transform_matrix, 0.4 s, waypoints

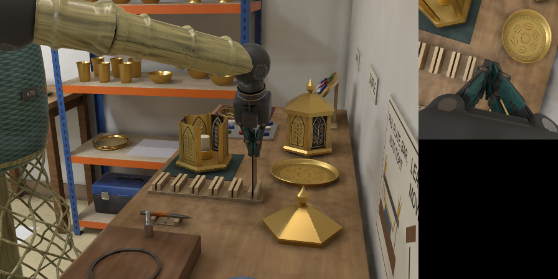R 828 65 137, -6 38 -92, 99 14 0, 2. Base. Camera 1130 -951 502, -37 88 -31, 93 38 -2
matrix: -0.129 0.990 -0.057 0.828 0.915 0.140 0.379 0.065 0.383 -0.003 -0.924 0.137; gripper: 0.002
base: 0.000 0.000 0.000

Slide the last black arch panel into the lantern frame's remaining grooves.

matrix: 0.153 0.986 0.063 0.804 0.910 -0.166 0.380 0.080 0.385 -0.001 -0.923 0.271; gripper: 0.000
